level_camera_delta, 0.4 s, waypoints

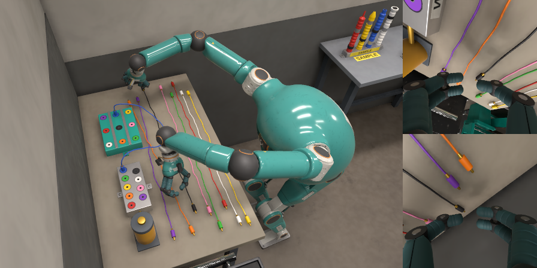R -318 1082 1246, -21 88 43, -93 -32 19, 21, tips 0 -20 129, 12 19 130, -12 18 131. L -81 1085 638, 16 89 -42, 65 23 72, 20, tips 0 19 129, 12 -18 131, -12 -18 130. Base. Camera 1162, 0 76 65, 100 0 0

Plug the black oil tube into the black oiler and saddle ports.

R517526544539479490499t500500500i500501500m500500500 L558525470472511476501t500501500i500500500m500500500 B500500500
